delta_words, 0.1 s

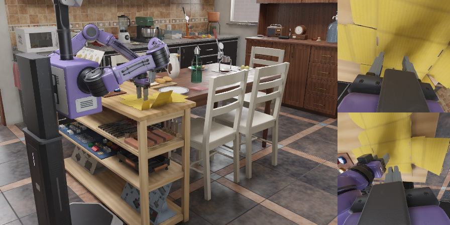R -104 418 1854, -16 97 18, 65 24 -72, 4. L -165 541 1923, 0 100 0, 68 0 -74, 53. Base. Camera 571, 0 32 95, 100 1 0

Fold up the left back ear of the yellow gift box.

R left 5 down 25 away 3 tipnear 4 tipright 4 open 11 L left 7 away 61 tipaway 0 close 20 B500500500
